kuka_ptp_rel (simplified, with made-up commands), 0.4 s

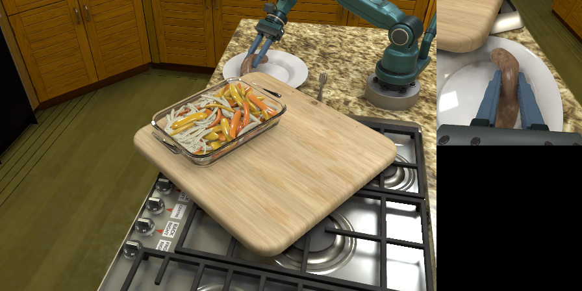R joints 1 66 47 55 76 71, 398 150 45, 3 79 -61, 100 -2 2, 23. Camera -355 1139 770, 52 -56 -65, -76 -65 -5

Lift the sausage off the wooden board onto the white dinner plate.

PTP_REL {A1 0.02, A2 2.63, A3 -0.57, A4 0.68, A5 -1.36, A6 -2.20}
GRIP(21.2)
